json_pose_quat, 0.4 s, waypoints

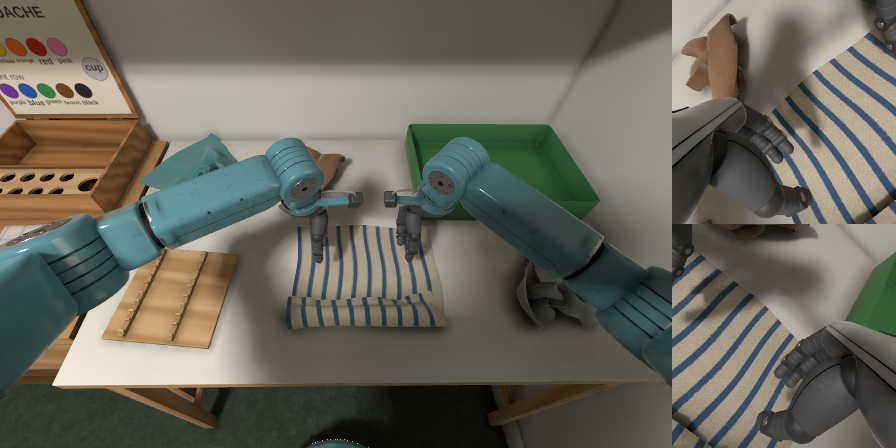R 495 -138 72, -40 6 -92, 92 1 -40, 40, tips 15 20 124, 21 74 125, 4 75 125. L 493 32 71, -40 -7 -92, -92 -1 40, 40, tips 15 -19 125, 21 -74 126, 4 -74 125. Base. Head 0 52. Camera 137 0 596, 62 0 -78, 0 -100 0
{"right": {"position": [0.495, -0.138, 0.072], "rotation": [0.166, -0.694, -0.690, 0.121], "gripper": 0.040, "thumb": [0.015, 0.020, 0.124], "index": [0.021, 0.074, 0.125], "middle": [0.004, 0.075, 0.125]}, "left": {"position": [0.493, 0.032, 0.071], "rotation": [0.165, 0.699, -0.685, -0.121], "gripper": 0.040, "thumb": [0.015, -0.019, 0.125], "index": [0.021, -0.074, 0.126], "middle": [0.004, -0.074, 0.125]}, "base": [0.000, 0.000, 0.000], "head": [0.000, 0.901]}

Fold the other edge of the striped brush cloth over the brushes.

{"right": {"position": [0.531, -0.146, 0.062], "rotation": [0.075, -0.702, -0.706, 0.055], "gripper": 0.043, "thumb": [0.015, 0.018, 0.124], "index": [0.021, 0.076, 0.125]}, "left": {"position": [0.530, 0.033, 0.062], "rotation": [0.075, 0.709, -0.700, -0.053], "gripper": 0.042, "thumb": [0.015, -0.018, 0.125], "index": [0.021, -0.076, 0.126], "middle": [0.004, -0.076, 0.125]}}
